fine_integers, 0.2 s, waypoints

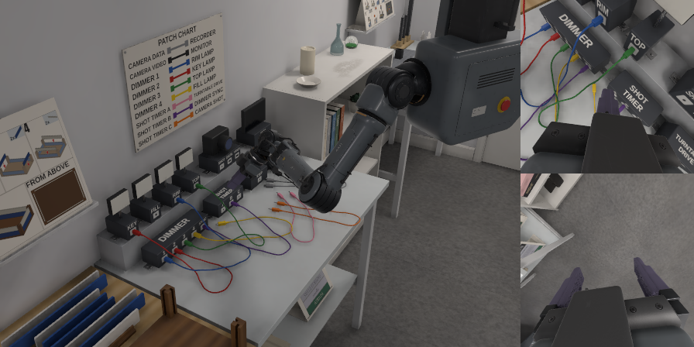R 448 -490 176, 0 0 -100, 0 -100 0, 94. L 437 541 141, 24 60 -76, 93 -36 0, 0. Base. Camera -1008 1194 1126, 76 -40 -51, -47 -88 0
44833,-48956,17581,31415,-12,-4,9400,43737,54136,14108,-21734,-14867,-7984,0,0,0,0

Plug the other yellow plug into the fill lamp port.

44845,-48945,17586,31417,-11,-1,9400,43132,55055,12984,-20466,-16188,-7456,0,-2,3,-1
